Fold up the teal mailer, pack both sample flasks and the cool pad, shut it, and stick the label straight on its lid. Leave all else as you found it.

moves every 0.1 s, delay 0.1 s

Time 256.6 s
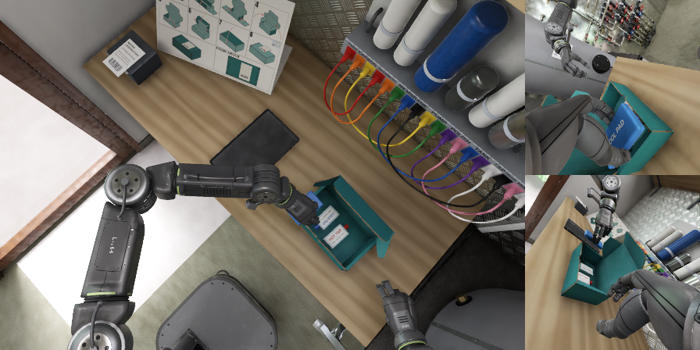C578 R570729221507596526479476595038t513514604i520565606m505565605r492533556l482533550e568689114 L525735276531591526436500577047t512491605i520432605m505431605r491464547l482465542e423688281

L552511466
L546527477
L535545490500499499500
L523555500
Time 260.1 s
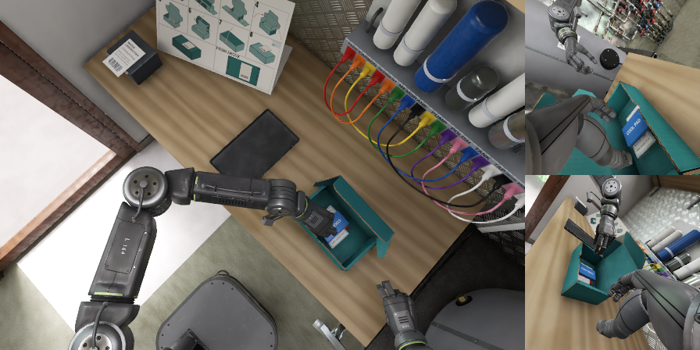C578 R570729221507596527479475595038t513514604i520565606m505565605r492533556l482533550e569689113 L531737271529593522427507568057t512495605i520426605m505426605r492466555l482467549e429689280

L450489543486484499500r500501500e450496499
L454486544485483499500
L458483544485482499500
L462482544485482499500
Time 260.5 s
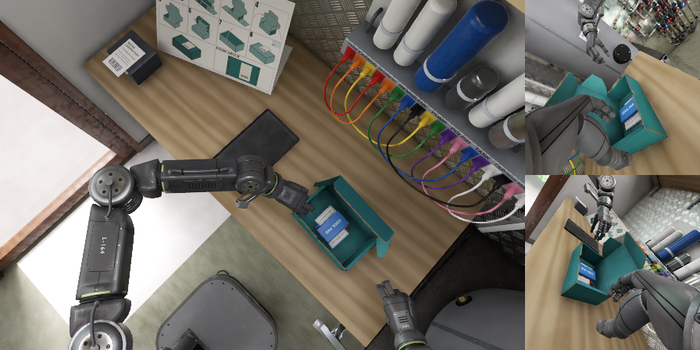C578 R570729221507596527479475595038t513514604i520565606m505565605r492533556l482533550e568689113 L516734284527595513417517554057t512495605i520426605m505426605r492466555l482467550e413689281

L469484537488485499500
L480489524492490499500
L490494512
hold
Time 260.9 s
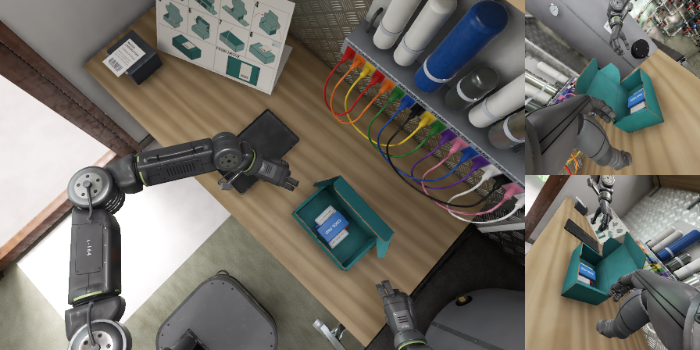C578 R570729221507596526479476595038t513514604i520565606m505565605r492533556l482533550e568689114 L506729296527596504410524536057t512495605i520426605m505426605r492467555l482467550e404687280

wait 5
L499500499
hold
hold
R504498504503504506500t500497500i500503500m500503500 L504498503494496498500t500496500i500506500m500505500
